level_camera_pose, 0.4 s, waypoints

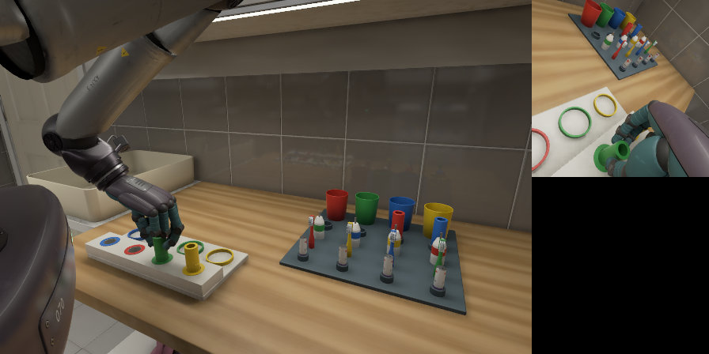R -206 276 511, 2 100 3, 100 -1 -5, 17, tips 16 30 124, 21 61 126, 5 61 125, -10 40 66, -21 39 59. Base. Camera 351, -1 29 96, 100 3 0
R448569378502600503600499495017t500500500i500500500m500500500r500500500l500500500 B500500500

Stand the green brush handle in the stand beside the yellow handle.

R448570378502600503600499495015i500499500m500499500r500500501l501500501
